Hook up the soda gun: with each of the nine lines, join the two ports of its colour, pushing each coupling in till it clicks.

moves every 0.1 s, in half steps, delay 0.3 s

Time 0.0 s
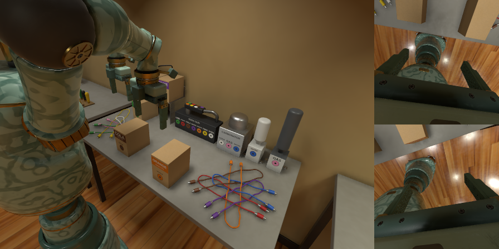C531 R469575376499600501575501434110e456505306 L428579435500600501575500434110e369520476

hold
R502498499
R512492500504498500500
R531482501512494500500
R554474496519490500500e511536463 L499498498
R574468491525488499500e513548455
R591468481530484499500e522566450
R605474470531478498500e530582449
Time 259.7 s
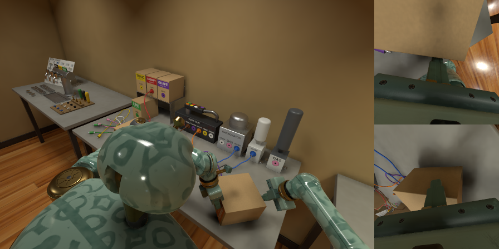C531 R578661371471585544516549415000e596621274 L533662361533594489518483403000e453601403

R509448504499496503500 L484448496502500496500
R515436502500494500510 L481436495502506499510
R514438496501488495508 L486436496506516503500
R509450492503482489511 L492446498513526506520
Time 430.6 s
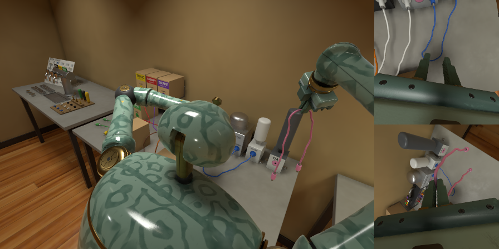C531 R595566386520583552512550414005e599553294 L531630425544587523546500411028e436576427

hold
hold
hold
hold
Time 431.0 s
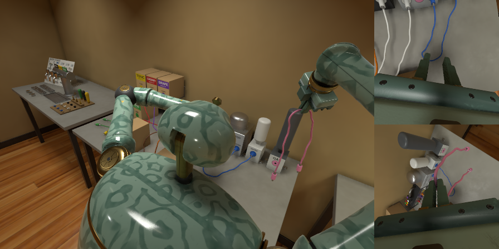C531 R595566386520583552512550414005e599553294 L531630425544587523546500411028e436576427

hold
hold
hold
hold
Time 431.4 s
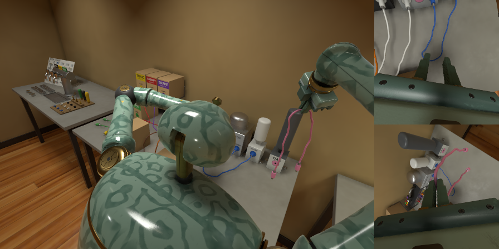C531 R595566386520583552512550414005e599553294 L531630425544587523546500411028e436576427

hold
hold
hold
hold
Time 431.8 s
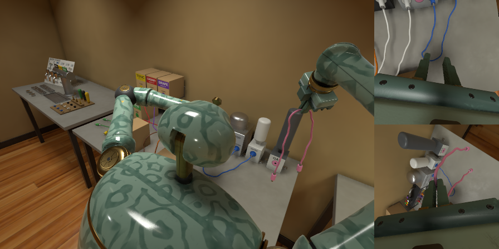C531 R595566386520583552512550414005e599553294 L531630425544587523546500411028e436576427

hold
hold
hold
hold
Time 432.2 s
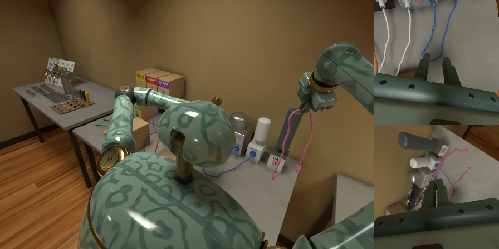C531 R595566386520583552512550414005e599553294 L531630425544587523546500411028e436576427

hold
R498500501
R497506506500502500500
R498514515498504501500
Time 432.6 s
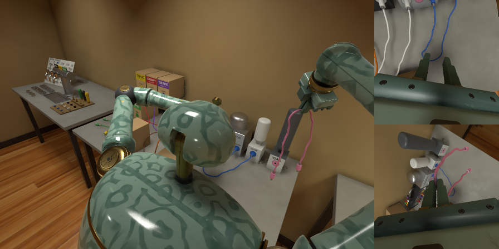C531 R595566386520583552512550414005e599553294 L531630425544587523546500411028e436576427

R498528532498506504500
R495540547499508505500
R496548556497510506500
R493554560497510506500
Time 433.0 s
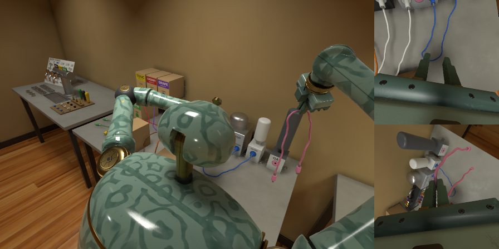C531 R595568389521584551510550414005e599553296 L531630425544587523546500411028e436576427

R494556561499512505500
R499556557500514504500
R500556551500516504500
R504558546501518502500
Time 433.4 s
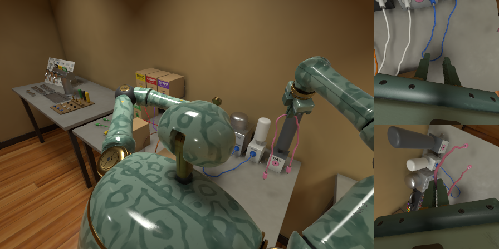C531 R594580402520586547501547412005e597555307 L531630425544587523546500411028e436576427

R504558542500518500500
R504558535500516500500
R502558522498512501500
R498558508494506501500
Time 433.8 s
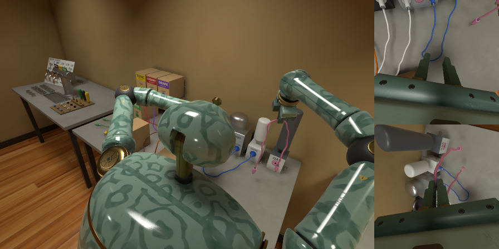C531 R594593413523587543488547412005e594560318 L531630425544587523546500411028e436575427

R494558490490500503500
R487558475489496504500
R485556463489494504500
R480554451487494505500
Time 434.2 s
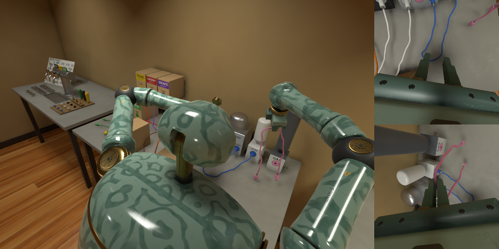C531 R594607417525589538481543412005e593565324 L531630425544587523546500411028e436576427

R477550442484494505500
R473548435484492505500
R472546433485492506500
R473548430484494505500
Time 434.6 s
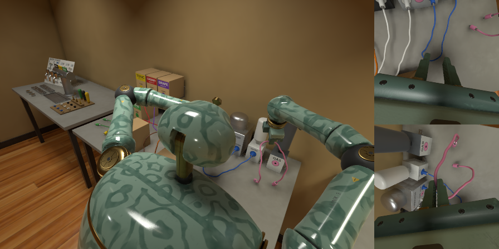C531 R591619408521593531484535408005e598568321 L531630425544587523546500411028e436576427

R473548430482494506500
R472548428482492506500
R473550430484492505500
R473552430484494505500
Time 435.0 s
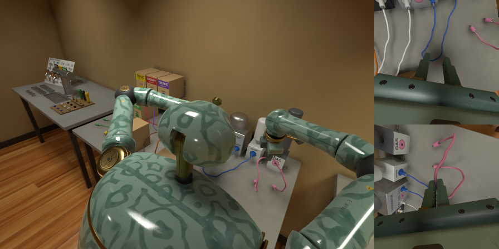C531 R585630394516596522488524404005e602569315 L531630425544587523546500411028e436576427

R474552432482494506500
R474554432481492504500
R473554435483492503500
R475556438483494503500
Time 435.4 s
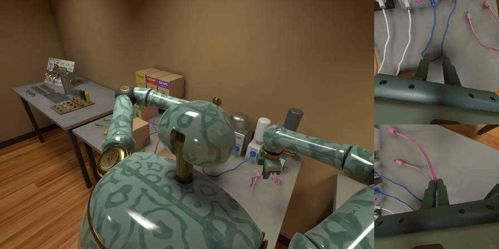C531 R579641378512599511493512401005e606571310 L531630425544587523546500411028e436576427

R477556442483494503500
R477556442483494503500
R479556445483494503500
R482554450486494504500
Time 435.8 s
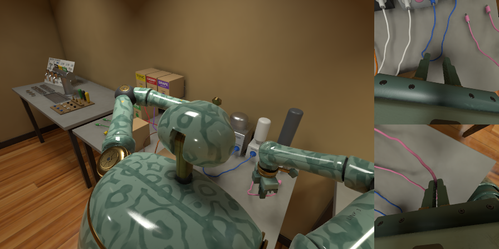C531 R573653364509600499498499400005e608575309 L531630425544587523546500411028e436576427

R482552455488494503500
R485550460488496503500
R488550463489496502500
R488546468491496501500
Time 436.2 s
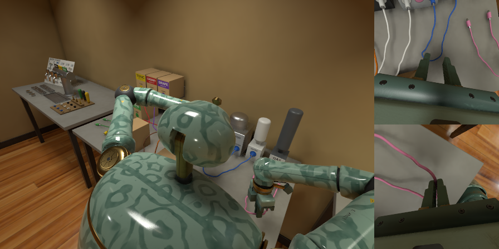C531 R569666353507599488503488401005e610580311 L531630425544587523546500411028e436576427

R489538474
R492532482497498499500
R496522489
R498512492
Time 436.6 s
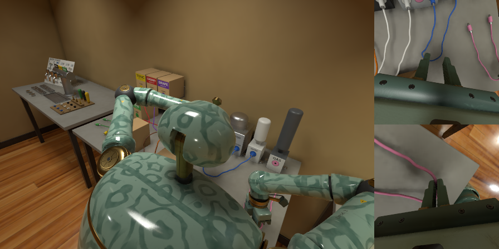C531 R566677345507598480506480402005e610587314 L531630425544587523546500411028e436576427

R498504497
hold
hold
R500500500500500500523
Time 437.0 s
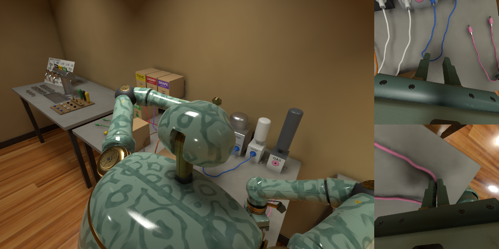C531 R565681343507598480506479402005e610590315 L531630425544587523546500411028e436576427

hold
hold
R500498500
hold
hold
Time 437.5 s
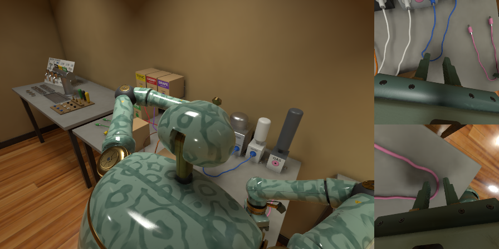C531 R565681343507598480506479402028e610590315 L531630425544587523546500411028e436576427

R499498498
R497488499504500500500 L498504501498498504500
R496472500510500501500 L498512504496496509500
R496452505515500502500 L500520507492496514500
R496436509520498502500 L501524509490494518500
R508434521521492499500 L499526510491492519500
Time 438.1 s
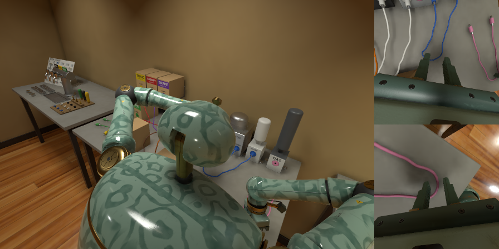C531 R565679343507598482507481402028e611590314 L530631426542588522547500412028e437575427

R523440535519484496500 L499524510491492519500
R544458551514474492500 L498520508490494515500
R563476563507468489485 L499514505493496511500
R572488571505464488500 L499506503
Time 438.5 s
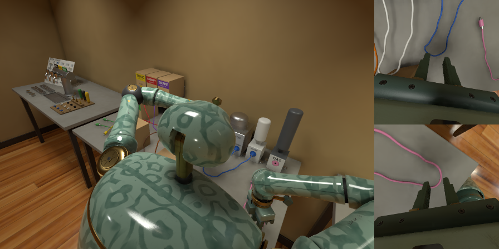C531 R566666347507600497511496401028e612582306 L530637428529594518551500414028e443575427

R578492577505462488500
R579494579506460487505
R579494579508460486511
R579494579508460486500
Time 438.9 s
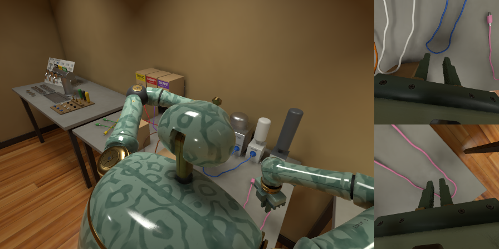C531 R580661361514599506535500406013e613581303 L530640429522597514554500416028e448575427

R578494577509460488504
R570494570510464489500
R559496560508470490500
R540496544508478493500
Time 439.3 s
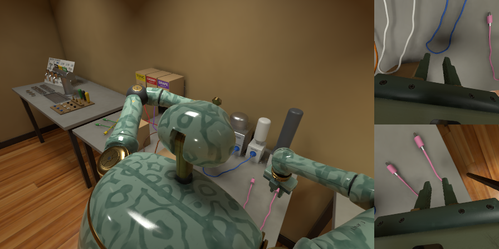C531 R597660379520597516562500421028e614587305 L530639429522597514554500416028e448575427

R524498528504486495500
R510500513503494498500
hold
hold
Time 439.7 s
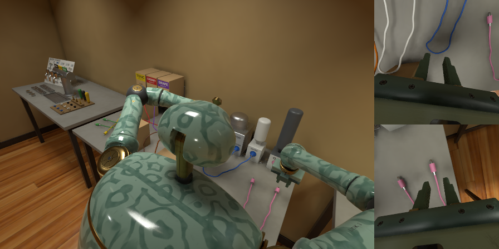C531 R609659390521594525576500435028e614592307 L530639429522597514554500416028e448575427

R499498498
R499500498
R497508499504500495500
R496518500509498492500
R494534501515498486500
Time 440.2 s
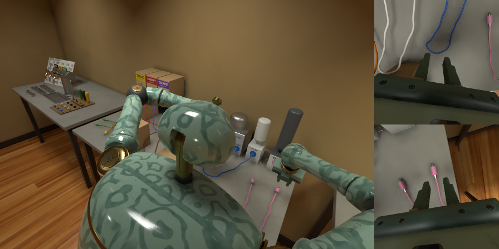C531 R610659391521594527577500436028e614593307 L530639429522597514553500416028e448575427

R493548504520498483500
R497552511517496485500
R505554516513496490500
R511550519508498493500
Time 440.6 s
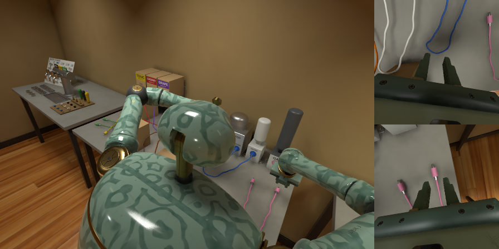C531 R609664392527591533577500437028e615596306 L530639429522597514553500416028e448575427

R513542518
R512530516
R510524513
R507516508
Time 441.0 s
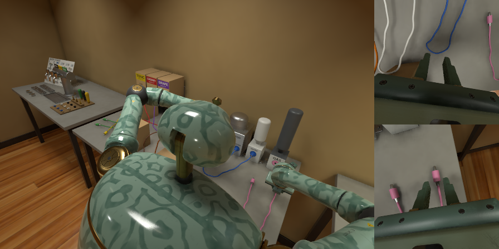C531 R610675395533584542579500438028e615605307 L530639429522597514554500416028e448575427

R504508502
R501502502
hold
hold
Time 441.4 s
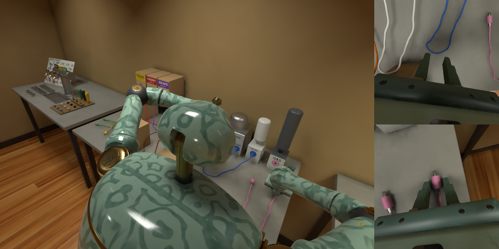C531 R612681398533584542579500438028e614609310 L530639429522597514554500416028e448575427

R499500498500500500472
hold
R499498498
hold
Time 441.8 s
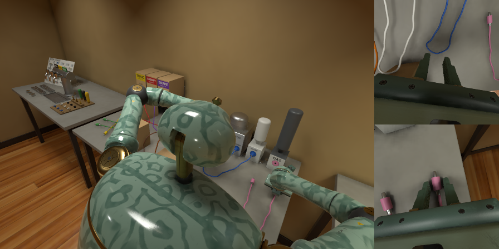C531 R612682398533584542579500438028e614609310 L530639429522597514553500416028e448575427

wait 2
R499492498 L509502495500496500500
R500484496 L520506491500494500500
R502476492 L535512484502492499500
R507470484501498502500 L549516476501488497500
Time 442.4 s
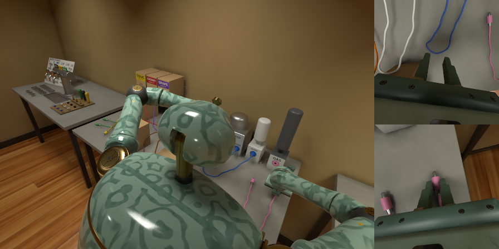C531 R612682398533584542579500438016e614609310 L530639429522597514553500416028e448575427

R515464470499496503500 L565522468502486496500
R524462458497496502500 L577526466502484496500
R531464447497494502500 L583526460502482496500
R536470439498494504500 L583528460502480496500
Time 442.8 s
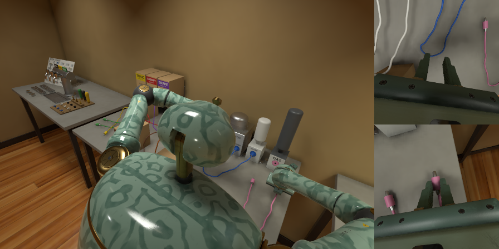C531 R613677396533584543579500439016e615606307 L538642426521596516559500419028e456574426

R536476444498494504500e511482440 L583526460504480495500
R531482454497494502500 L584526462504482495500
R520486467497496502500 L584526462504482495500e592518448
R513492478498498501500 L580526462503482498500e588520441
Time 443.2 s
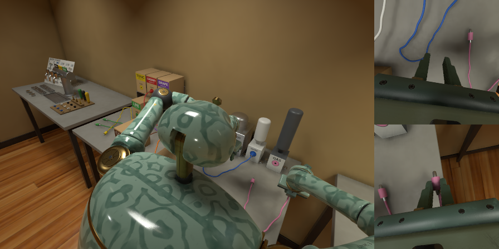C531 R620670385530585543582500442016e619602293 L555648418521596520570500428028e477575421

R506496490 L569522468503484498500
L556518474502486496500
L538512482502490496500
L525506487
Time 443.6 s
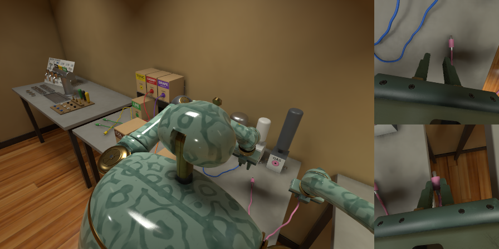C531 R625667378527587542584501445016e620600285 L573654409519595526579501439028e496579410

L513502495
hold
hold
hold
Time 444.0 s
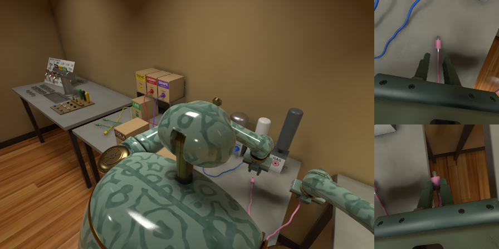C531 R625667378527587542584500445016e620600285 L583658405518594528584501445028e506584402

R499498498 L501506497505494497500
L502516496510486494500
L505532497517480490500e516516484
L506544499522474487500e524536481
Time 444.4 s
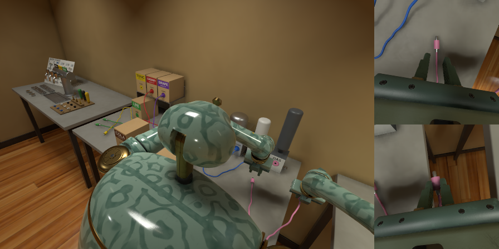C531 R625667378527587542584500445016e620600285 L583658405518594528583500445028e506585402

L508554505522478489500e523554484
L508554514517484493500e517566493
L507548519e508566502
L508542521503498498500e500558504
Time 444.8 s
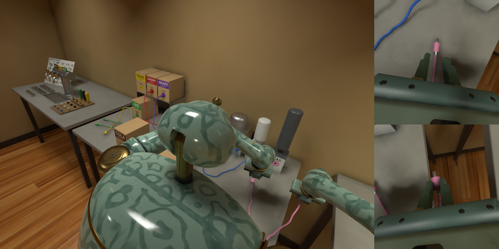C531 R625666377527587542584500445016e620600284 L585665405520589542591500458028e510588398

L505534520e497552506
L504526514e497546506
L503516510
L502510508
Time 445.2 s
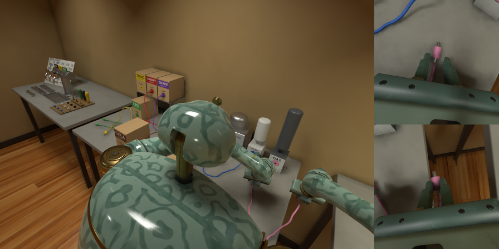C531 R625666378527587542584500445016e620600285 L587676409519584550594500465028e512602397

hold
L499500498500500500472
L499498498
hold
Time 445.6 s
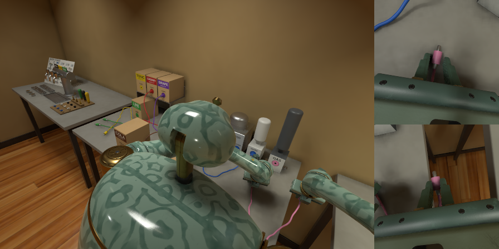C531 R625667378527587542584500445016e620600285 L588680411519584550594500465028e511609398

hold
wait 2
R500492496 L499490498
R498482489 L498478497
R499470482500502500500 L495460491497500502500
